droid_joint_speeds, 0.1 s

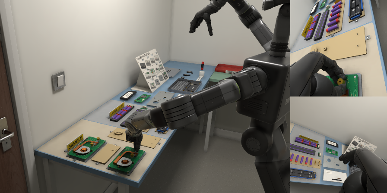R joints 128 15 -72 92 -88 108 -102, 370 7 551, 0 0 -100, 100 0 0, 96, tips 15 -12 123, 21 106 124, 4 106 125, -13 107 122, -28 104 102. L joints 59 82 -90 96 112 -29 -47, 393 414 34, 0 0 -100, -77 64 0, 6, tips 15 -36 123, 24 -57 125, 6 -56 125, -10 -43 56, -22 -42 51. Torso joints 386. Base. Camera -378 1147 725, 65 -66 -37, -70 -71 3

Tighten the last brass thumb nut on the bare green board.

[0.02, -0.01, 0.01, -0.04, 0.01, 0.01, -0.03, 0.00, 0.000, 0.000, 0.000, 0.000, 0.000, 0.000, 0.000, 0.000, 0.000, 0.000, 0.000, 0.000, 0.000, 0.000, 0.000, 0.52, -0.29, -0.39, -0.61, 0.79, -1.02, -1.65, 1.00, 0.000, 0.000, 0.000, 0.000, 0.000, 0.000, 0.000, 0.000, 0.000, 0.000, 0.000, 0.000, 0.000, 0.000, 0.000, -0.013, 0.000, 0.000, 0.00]
